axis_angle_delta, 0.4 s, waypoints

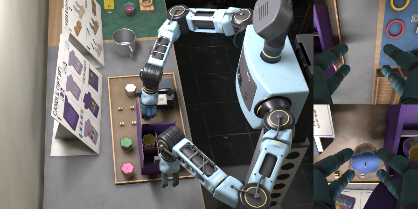R 450 -105 107, 7 0 -100, 0 100 0, 32, tips 19 -25 130, 19 24 130, -19 25 131, -19 -25 131. L 417 249 197, 0 0 -100, -1 100 0, 50, tips 19 33 131, 19 -33 131, -19 -33 131, -19 33 131. Base. Camera 588 1081 1663, -9 -61 -79, -99 11 2

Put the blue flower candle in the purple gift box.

right position: -3.6 7.4 5.7; rotation: -0.68 0.72 0.14 0.2; gripper: 1.7; thumb: 0.0 1.1 -0.3; index: 0.0 -1.8 -0.6; middle: 0.0 -1.8 -0.6; ring: 0.0 1.8 -0.6
left position: 0.0 0.0 0.0; gripper: 5.0; index: 0.0 0.0 0.0; middle: 0.0 0.0 0.0; ring: 0.0 -0.1 0.0
base: 0.0 0.0 0.0
